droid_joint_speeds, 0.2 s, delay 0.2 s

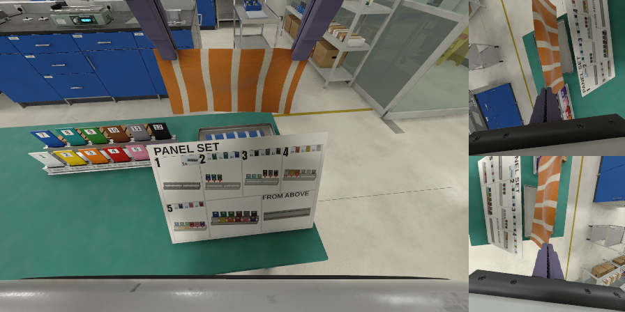R joints 147 31 -105 105 -66 84 -20, 444 -107 435, 47 0 -88, 88 0 47, 2. L joints 136 32 -93 105 -73 93 -17, 445 108 435, 47 0 -88, -88 0 -47, 2. Torso joints 396. Base. Head 0 52. Camera 145 0 537, 62 0 -79, 0 -100 0

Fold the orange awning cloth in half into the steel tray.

[0.00, 0.00, 0.00, 0.00, 0.00, 0.00, 0.00, 0.99, 0.00, 0.00, 0.00, 0.00, 0.00, 0.00, 0.00, 0.99, 0.000, 0.000, 0.000, 0.00, 0.00, 0.00]
